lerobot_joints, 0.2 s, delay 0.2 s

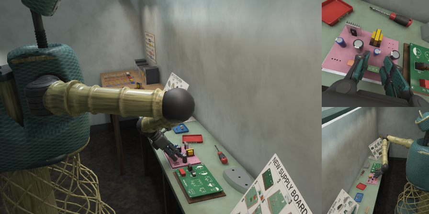R joints 91 31 53 130 28 75 116, 597 -44 45, 60 3 -80, 6 -100 0, 39. Torso joints 727. Camera 344 -1323 778, 14 93 -34, 98 -18 -7
{"j1.pos": 91.4, "j2.pos": 31.1, "j3.pos": 53.4, "j4.pos": 130.1, "j5.pos": 28.1, "j6.pos": 74.9, "j7.pos": 115.6, "grip.pos": 35, "t1.pos": 726.8}

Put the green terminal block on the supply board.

{"j1.pos": 91.5, "j2.pos": 31.3, "j3.pos": 53.2, "j4.pos": 130.2, "j5.pos": 27.9, "j6.pos": 74.4, "j7.pos": 115.2, "grip.pos": 18, "t1.pos": 726.8}
